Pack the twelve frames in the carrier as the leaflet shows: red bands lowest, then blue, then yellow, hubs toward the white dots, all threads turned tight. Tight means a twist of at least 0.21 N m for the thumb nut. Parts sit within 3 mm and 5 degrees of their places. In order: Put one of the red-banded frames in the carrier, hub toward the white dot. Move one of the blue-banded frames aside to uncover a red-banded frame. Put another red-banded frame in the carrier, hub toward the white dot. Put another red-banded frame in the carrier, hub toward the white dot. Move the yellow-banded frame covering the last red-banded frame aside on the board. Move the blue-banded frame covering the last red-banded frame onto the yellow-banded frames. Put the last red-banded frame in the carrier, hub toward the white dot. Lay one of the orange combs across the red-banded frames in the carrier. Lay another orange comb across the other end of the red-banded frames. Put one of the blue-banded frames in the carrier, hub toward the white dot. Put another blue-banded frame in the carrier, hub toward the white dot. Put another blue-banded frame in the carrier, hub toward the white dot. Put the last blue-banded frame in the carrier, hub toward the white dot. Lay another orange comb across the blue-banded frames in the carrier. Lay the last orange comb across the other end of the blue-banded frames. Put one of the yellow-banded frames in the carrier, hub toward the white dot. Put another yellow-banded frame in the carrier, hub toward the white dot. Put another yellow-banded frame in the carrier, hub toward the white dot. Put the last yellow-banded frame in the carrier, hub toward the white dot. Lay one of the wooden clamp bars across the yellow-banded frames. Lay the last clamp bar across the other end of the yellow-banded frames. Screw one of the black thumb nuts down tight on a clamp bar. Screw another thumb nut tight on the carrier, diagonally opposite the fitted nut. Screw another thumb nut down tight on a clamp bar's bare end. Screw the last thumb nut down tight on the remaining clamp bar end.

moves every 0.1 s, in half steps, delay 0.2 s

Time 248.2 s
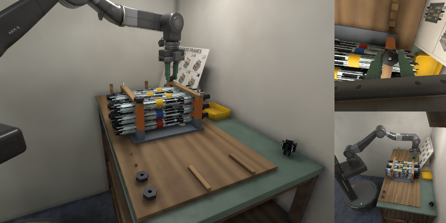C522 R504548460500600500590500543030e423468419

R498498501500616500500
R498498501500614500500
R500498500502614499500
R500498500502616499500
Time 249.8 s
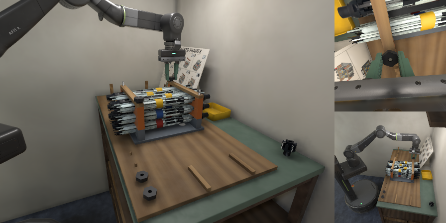C522 R504548460500600500400500491029e423468419

R499498498500566500500
R499498498500536500500
hold
hold
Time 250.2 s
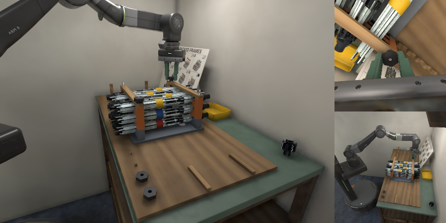C522 R504548460500600500409500540029e423468419

R499498498500500500510
hold
hold
hold
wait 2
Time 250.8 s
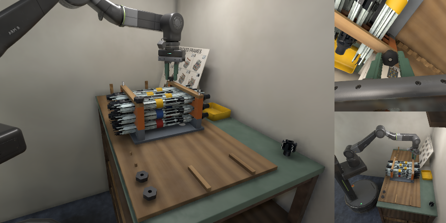C522 R504548460500600500409500542039e423468419

R496498499500496500500
R496498499500476500500
R498498501500450500500
R498496501500420500500
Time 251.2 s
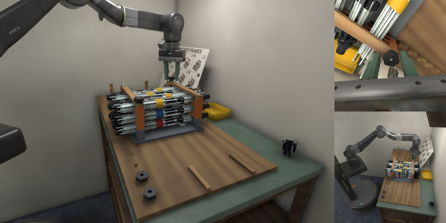C522 R504548460500600500408500538039e423468419

R498498499500396500500
R498498499500386500500
R498498499500384500500
R498498499502384499500
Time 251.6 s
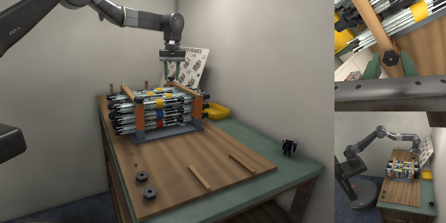C522 R504548460500600500403500474039e423468420

R498498499502386499500
R498498499499386498500
R498498499499384498500
R496496499500384500500
